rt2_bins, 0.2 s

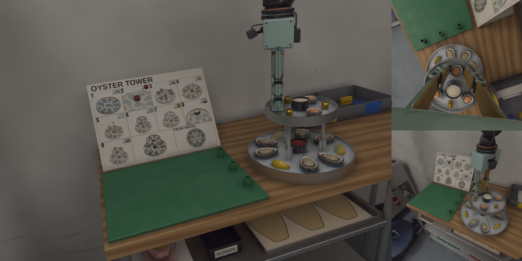R 899 426 198, 0 0 -100, 48 88 0, 52. Base. Camera 400 -396 505, 25 89 -38, 95 -31 -9

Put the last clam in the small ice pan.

0 127 128 142 128 128 128 180 128 128 128
